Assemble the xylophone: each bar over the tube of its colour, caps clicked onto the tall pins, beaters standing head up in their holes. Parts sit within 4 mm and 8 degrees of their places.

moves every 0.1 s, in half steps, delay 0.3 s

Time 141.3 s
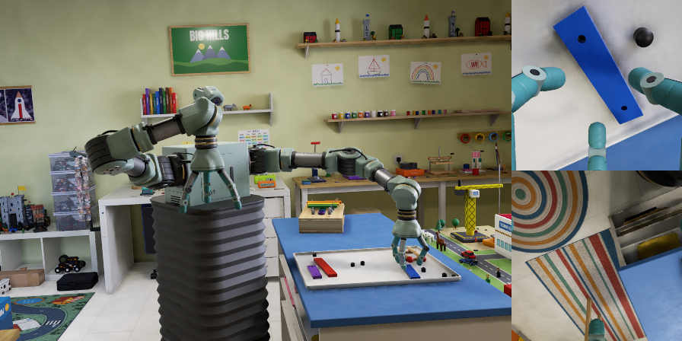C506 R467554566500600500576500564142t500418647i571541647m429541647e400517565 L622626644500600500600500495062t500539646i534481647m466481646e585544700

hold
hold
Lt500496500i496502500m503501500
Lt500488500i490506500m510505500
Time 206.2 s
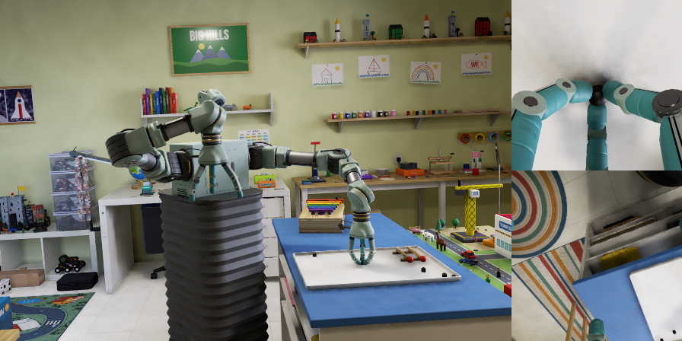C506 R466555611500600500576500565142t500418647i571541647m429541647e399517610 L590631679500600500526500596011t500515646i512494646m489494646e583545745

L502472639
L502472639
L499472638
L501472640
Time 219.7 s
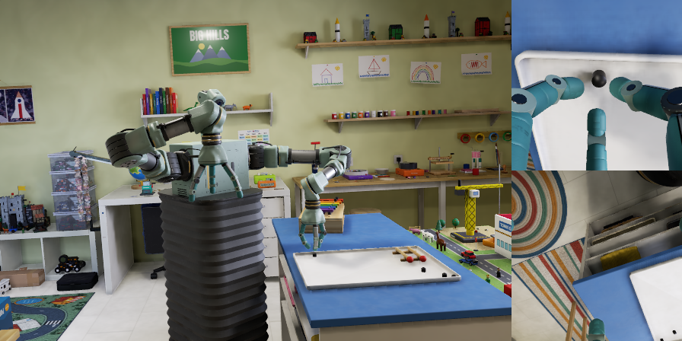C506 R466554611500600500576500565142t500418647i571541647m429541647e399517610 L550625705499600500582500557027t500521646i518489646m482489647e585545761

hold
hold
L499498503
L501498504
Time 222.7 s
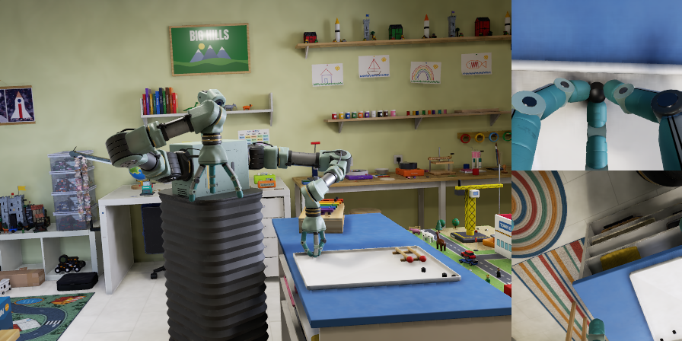C506 R466554611500600500576500565142t500418647i571541647m429541647e399517610 L550632705500600500582500557011t500515647i512492647m491495646e585550761

hold
L499476503
L503452508e504464509
L514428534t500495498m504502498
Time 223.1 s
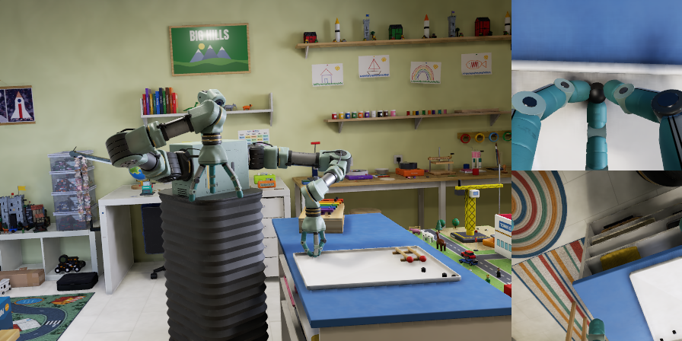C506 R466554611500600500576500565142t500418647i571541647m429541647e399517610 L550632705500600500582500557011t500515647i512492647m491495646e585550761

L529422567
L541432600
L549448619
L553464628
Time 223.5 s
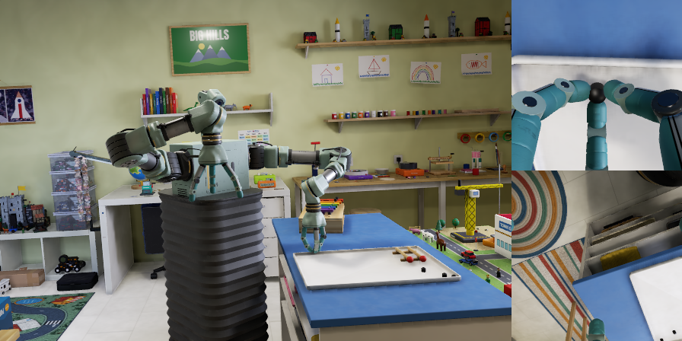C506 R466554611500600500576500565142t500418647i571541647m429541647e399517610 L552625707500600500582500557011t500515647i512492647m491495646e586543767

L555474632
L555478632
L554478633
L554478633500502500500
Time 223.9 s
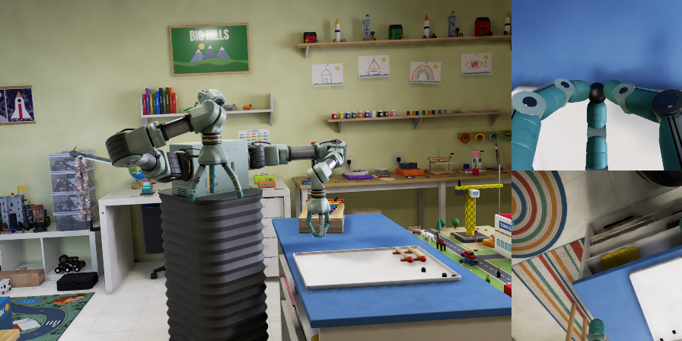C506 R466554612500600500576500565142t500418647i571541647m429541647e399517610 L560616726500600500582500557011t500515647i512492647m491495646e582539794

L552478634
L549478633t500494497i493505496m505502498
L548478634t500493497i492505496e403530607
L543476635i491506495m506503497e401532596
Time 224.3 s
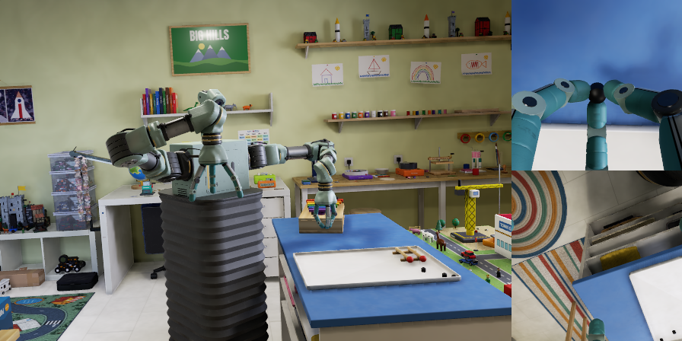C506 R466554612500600500576500565142t500418647i571541647m429541647e399517610 L570613748500600499582501557011t500515647i512492647m491495646e569542821

L542476636
L537476637m507503496
L534476639
L529476640
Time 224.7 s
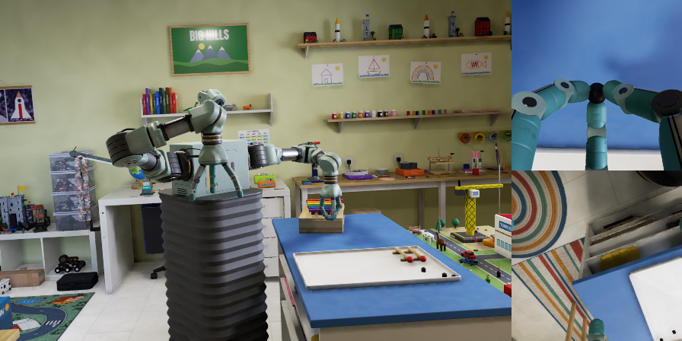C506 R466554612500600500576500565142t500418647i571541647m429541647e399517610 L579609773500600499582501557011t500515646i512492647m491495646e552547839

L527474639502502499500e424488544
L523474641i493506496m505502498e430490535
L520474641t499495497m504501498
L516474641
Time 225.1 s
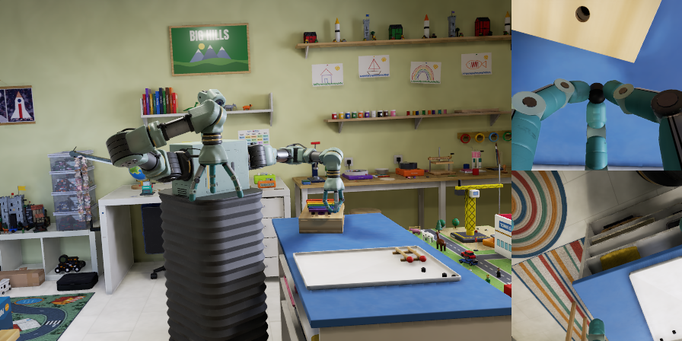C506 R466554612500600500576500565142t500418647i571541647m429541647e400517610 L584606793499600499582501557010t500515646i512492647m491495646e537546849

L514478642m504502498
L514476642
L513476641e470478513
L512484639
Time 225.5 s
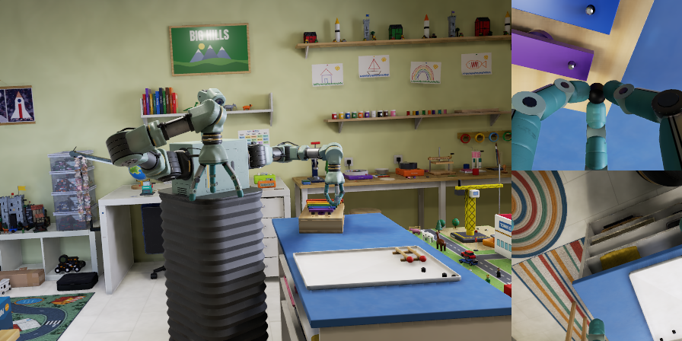C506 R466554612500600500576500565142t500418647i571541647m429541647e400517610 L588602817500600499583501556011t500515646i512492647m491494646e527543854

L510496633
L508516601t499494498m505502498
L505530564t499494498
L500530529i492506495m506502497
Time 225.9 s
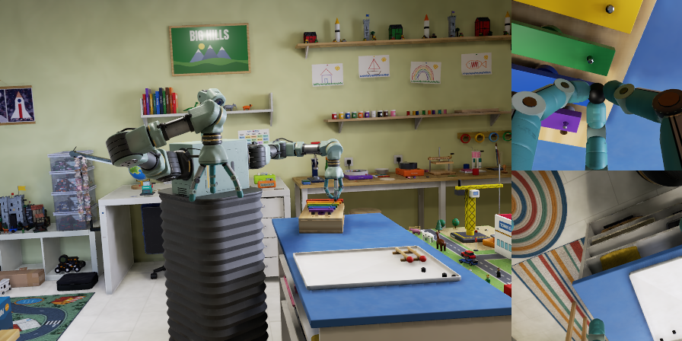C506 R466555612500600500576500565142t500418647i571541647m429541647e400517610 L591599840500600499583501556011t500515646i512492647m491494646e522540855

Lt499494497
Lt499493497
Lt499493497m506503497
hold
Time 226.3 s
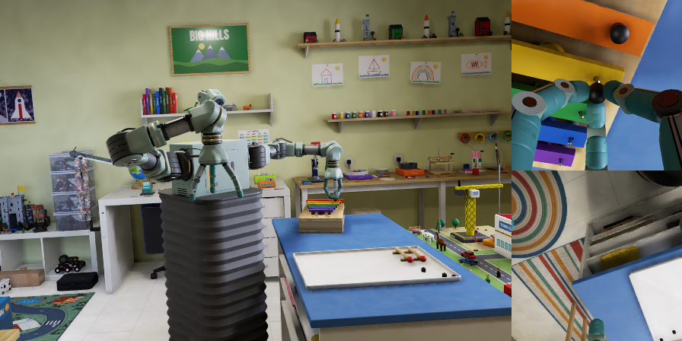C506 R467554612500600500576500565142t500418647i571541647m429541647e400517610 L592604851500600499583501556011t500515646i512492646m491494646e522541855

hold
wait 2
L496496498
hold
hold
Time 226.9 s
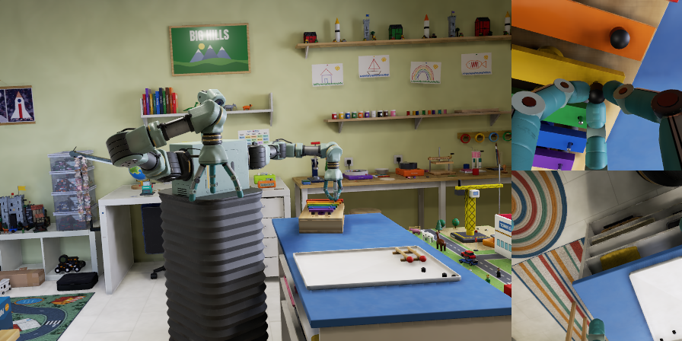C506 R466554612500600500576500565142t500418647i571541647m429541647e400517610 L592604851500600500583500556011t500515646i512492646m491494646e522541855

hold
L498504501503500501500
L500512500
L499516498
L499516498
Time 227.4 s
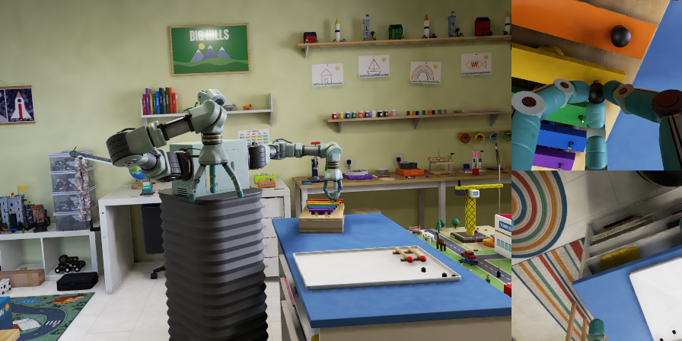C506 R466554612500600500576500565142t500418647i571541647m429541647e400517610 L592604851500600500583500556011t500515646i512492646m491494646e522541855

hold
hold
hold
hold
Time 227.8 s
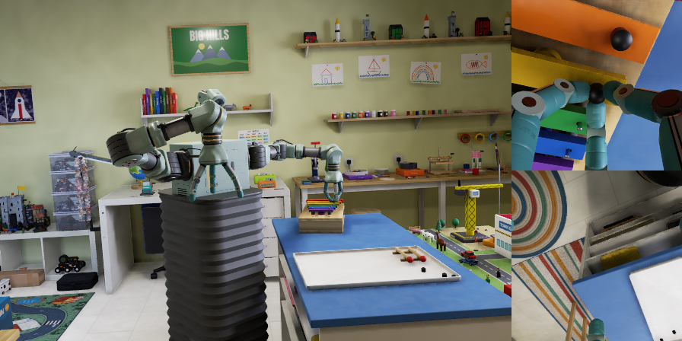C506 R466554612500600500576500565142t500418647i571541647m429541647e400517610 L592607851499600501583500556011t500514646i512492646m491494646e523542855

Lt500497499i495503498m503501499
Lt500499500i499500500m501500500
Lt500501500i501499500m499499500
Lt500503500i503499500m498499500
Lt500504499i503499499m496498499
Lt500506500i505498500m492496500
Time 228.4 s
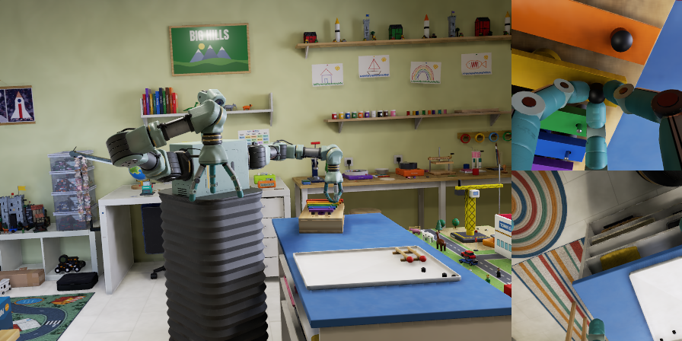C506 R466554612500600500576500565142t500418647i571541647m429541647e400517610 L593607851500600501583500556012t500515647i513491647m491494647e523542855

Lt500504500
Li503499500
hold
hold
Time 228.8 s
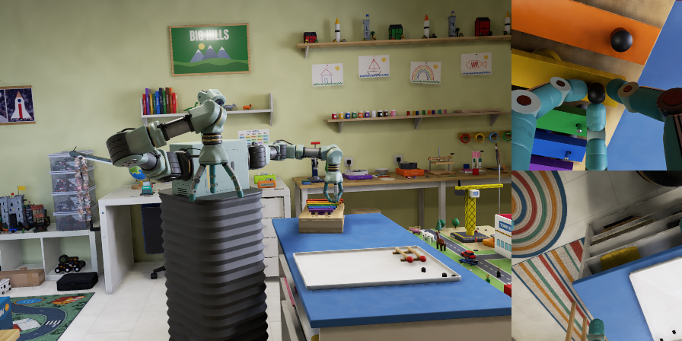C506 R466554612500600500576500565142t500418647i571541647m429541647e400517610 L593607851499600501583500556022t500520646i517490646m486491646e523542855

L497490499m499500500
L497480499
L497472502e500492500
L496474505499500498500
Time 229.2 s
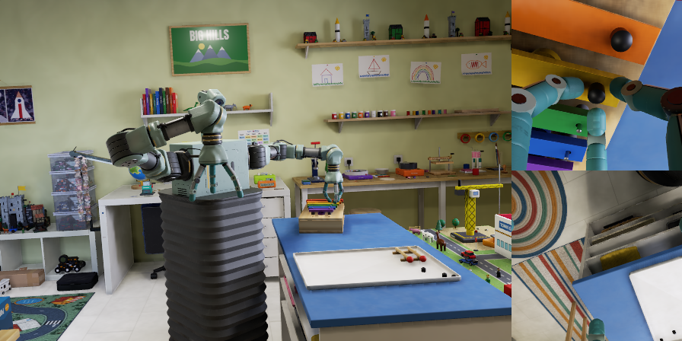C506 R466554612500600500576500565142t500418647i571541647m429541647e400517610 L593607851500600501583500556027t500521646i518489646m482489647e523542855

L496480505
hold
hold
hold
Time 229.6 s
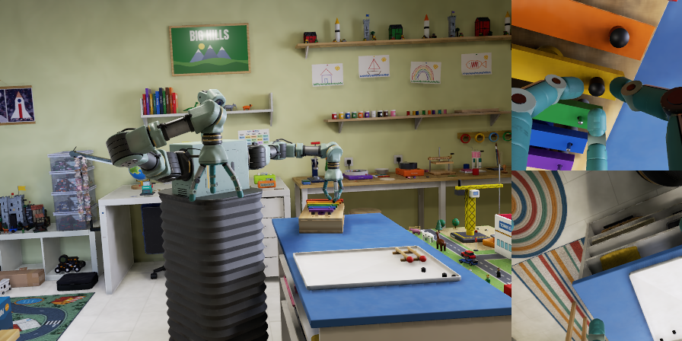C506 R466554612500600500576500565142t500418647i571541647m429541647e400517610 L592603852500600500583500556027t500521646i518489646m482489647e522541855

Lt500496500i496502500m504502500
hold
Lt500496500i496502500m504502500
Lt500496500i496503500m504503500
Lt500496500i496503500m504503500
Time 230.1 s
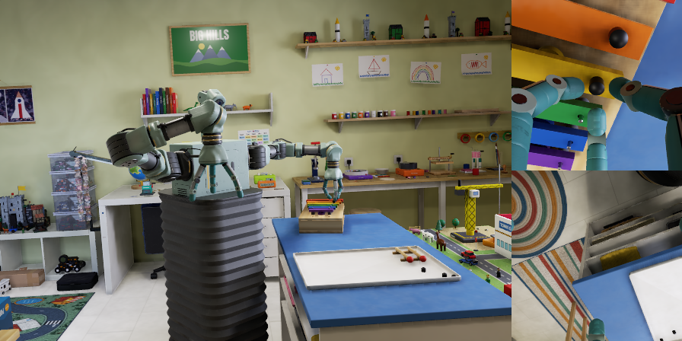C506 R466554612500600500576500565142t500418647i571541647m429541647e400517610 L592603852500600500583500556022t500519646i516490646m484491647e522541855

Lt500496500i496503500m504503500
Lt500496500i496503500m505502500
Lt500496500i496502500m505502500
Lt500496500i496502500m505502500
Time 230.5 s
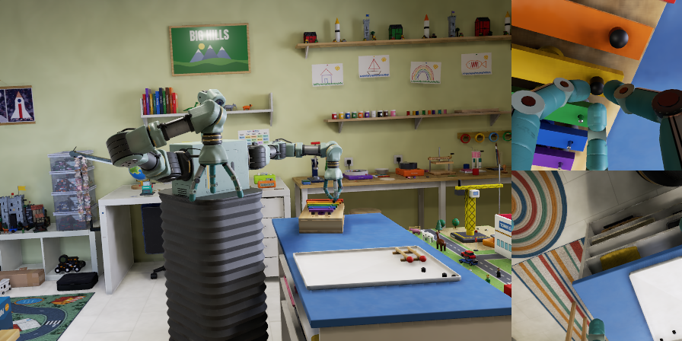C506 R466554612500600500576500565142t500418647i571541647m429541647e400517610 L592603852500600500583500556012t500514646i512493647m488494647e522541855

Lt500496500i495502500m505503500
Lt500496500i496503500m504503500
Lt500495500i496503499
L496502501t500499499i497501498m503502498
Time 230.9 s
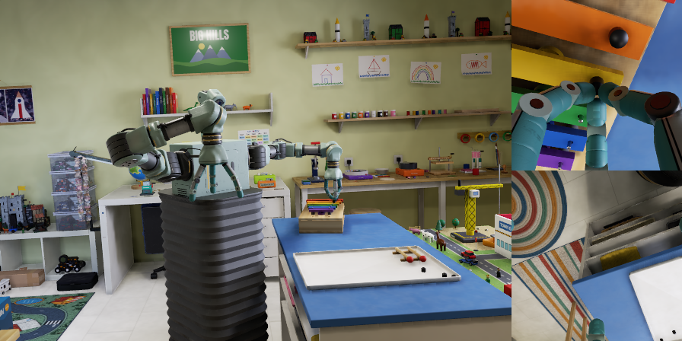C506 R466554612500600500576500565142t500418647i571541647m429541647e400517610 L592603852500600500583500556002t500509646i508495647m493496647e522541855

L496510501t500496498i493504497m508504496
L496518501t500495498
L498522501t500495498i493504497
L498526501t500493497i490505495m510506495
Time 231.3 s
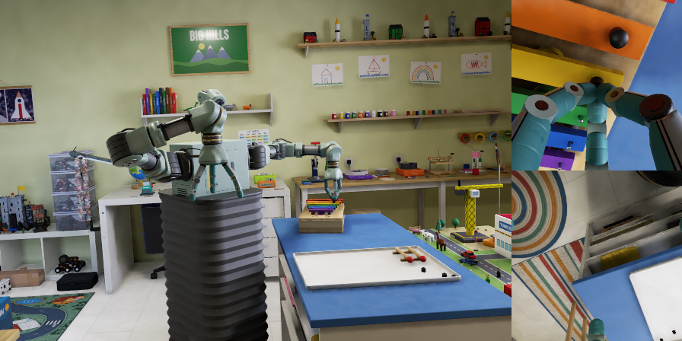C506 R466554612500600500576500565142t500418647i571541647m429541647e400517610 L592604852500600500583500556000t500508647i507496647m494497648e522541855

L499532503
L502534503m510505495
hold
L502522503
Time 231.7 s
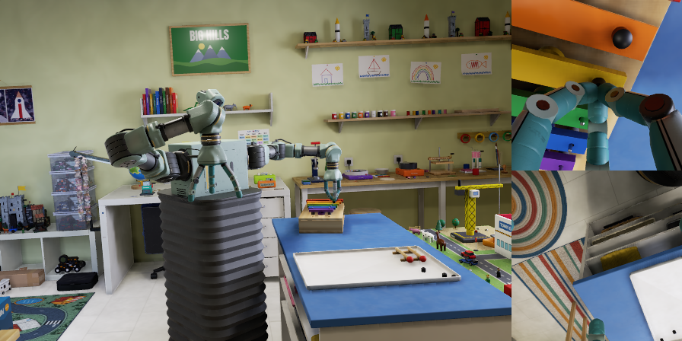C506 R465555611500600500576500565142t500418647i571541647m429541647e400517610 L592605851501600501583499556000t500509647i507498647m494498647e522542855

L502500503
L502488503
L502486503
L498488501
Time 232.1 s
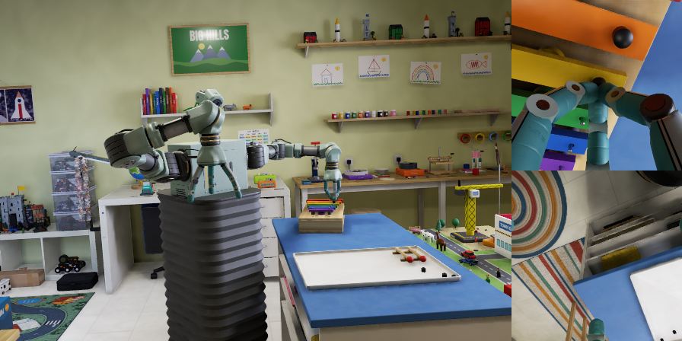C506 R466555611500600500576500565142t500418647i571541647m429541647e400517610 L592605851501600501583499556000t500508647i507498647m494498647e522542855

Li490505494
Lt500492496i489506493m511506493
Lt500491495i488506492m512507492
Lt500490495i487507492m514507491
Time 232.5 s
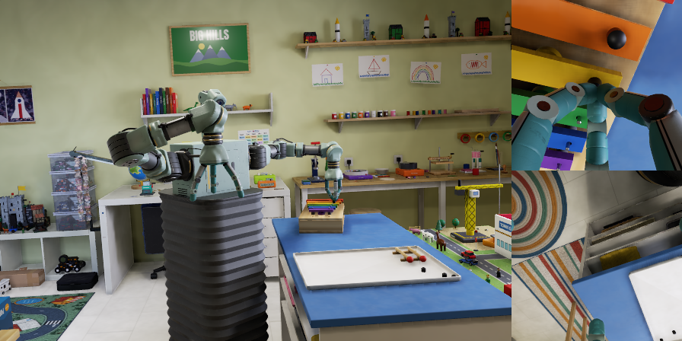C506 R467554612500600500576500565142t500418647i571541647m429541647e400517610 L593603852500600500583500556000t500508647i506497648m494497648e522540855

Lt500490494i486507491m514508490
L498498501t500492496i489506494m512506493
L498498501t500497498i494503497m506503496
Li495503497
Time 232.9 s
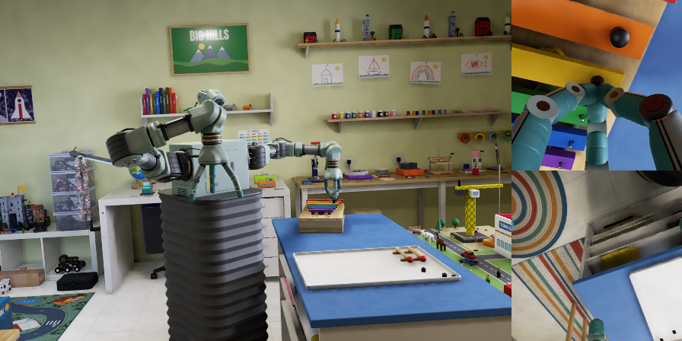C506 R466554612500600500576500565142t500418647i571541647m429541647e400517610 L592603852500600500583500556000t500507647i506497647m495497647e522540855

Lm505504496
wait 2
L498488501e500502500
L498476501e502496499
L497468499
L496468501i495503497
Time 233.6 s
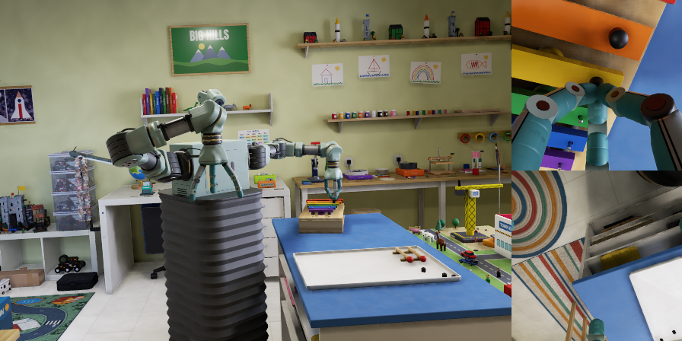C506 R466554612500600500576500565142t500418647i571541647m429541647e400517610 L592603852500600500583500556000t500508647i506497647m494497647e522540855

hold
hold
hold
L498496501
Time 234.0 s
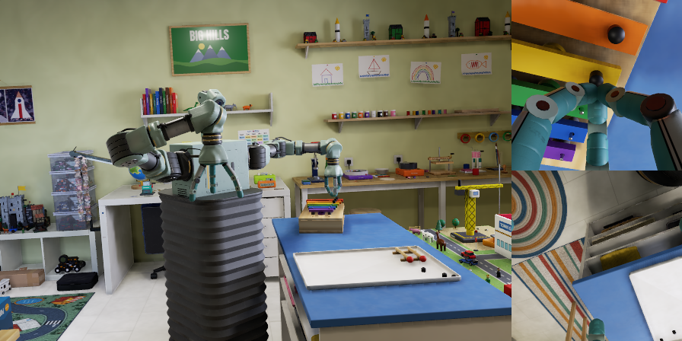C506 R466554612500600500576500565142t500418647i571541647m429541647e400517610 L592599852500600500583500556000t500508647i507497647m494497647e522538855

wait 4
L494496499
hold
hold
Lt500497498m505503497
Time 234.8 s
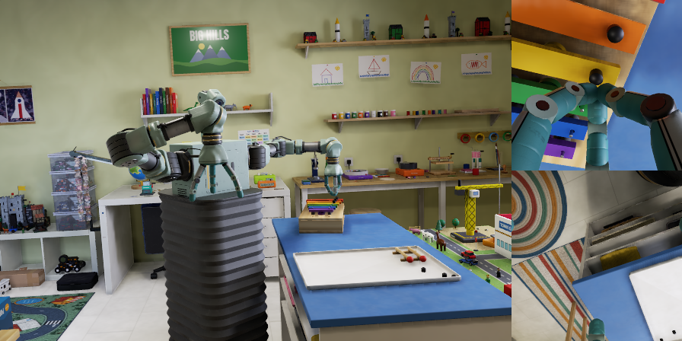C506 R466554612500600500576500565142t500418647i571541647m429541647e400517610 L592598852500600500583500556000t500508647i507497647m494497647e522538855

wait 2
B502499499
Lt500496498 B508495498
B517488496
B526481493
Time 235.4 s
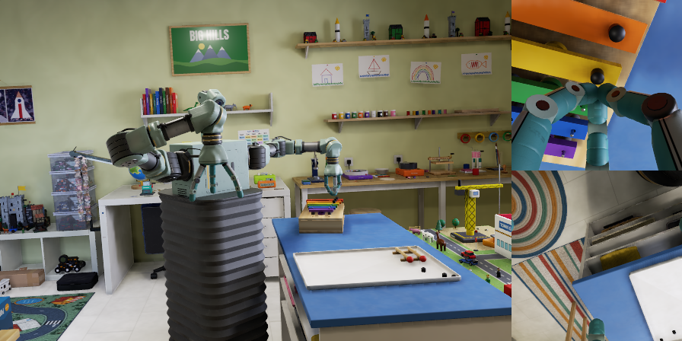C506 R466554612500600500576500565142t500418647i571541647m429541647e400517610 L592598851500600500583500556000t500509647i506497647m494497647e522538855

B535476490
Li496503497 B543471488
B549466487
B553462486
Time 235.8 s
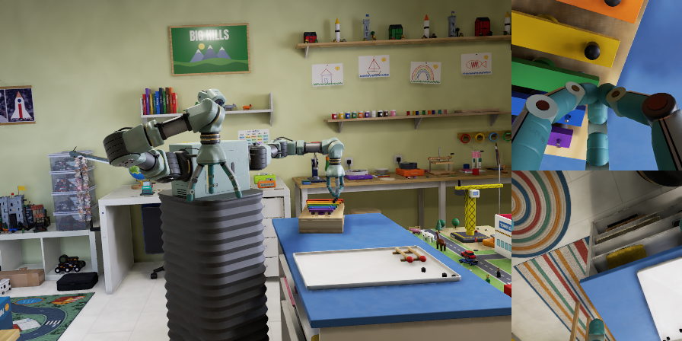C506 R464554597500600500578500563142t500418647i571541647m429541647e398518599 L596598834500600500584500554000t500509646i506497647m494497647e525538842

B556460484
B558459484
B559459484
B557460484
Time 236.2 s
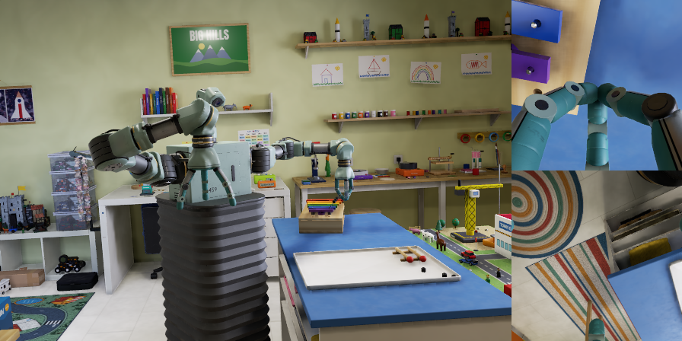C506 R462554573500600500580500560142t500418647i571541647m429541647e395518575 L601598805500600500586500551000t500509646i507497647m494497647e531538813

B555462484
B550464486
B545468488
B538473490
